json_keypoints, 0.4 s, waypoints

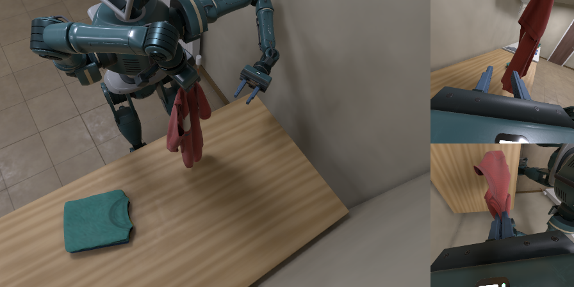R 421 -7 1363, -7 30 -95, -98 -20 0, 3. L 414 231 1130, 44 -89 -11, -90 -44 0, 40. Base. Camera 846 -243 2010, -33 29 -90, 53 85 8
{"right": {"points": [429.0, -43.3, 1477.2, 432.2, -4.7, 1363.1, 410.1, -9.3, 1363.1]}, "left": {"points": [361.8, 338.3, 1143.1, 387.2, 217.9, 1130.5, 441.2, 244.4, 1130.3]}, "base": [0.0, 0.0, 0.000]}

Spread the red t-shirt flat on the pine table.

{"right": {"points": [430.8, -43.7, 1476.6, 427.5, -6.9, 1362.0, 408.6, -13.6, 1362.2]}, "left": {"points": [361.6, 338.3, 1142.9, 387.0, 217.9, 1130.7, 441.0, 244.3, 1130.5]}, "base": [0.2, 0.1, 0.000]}
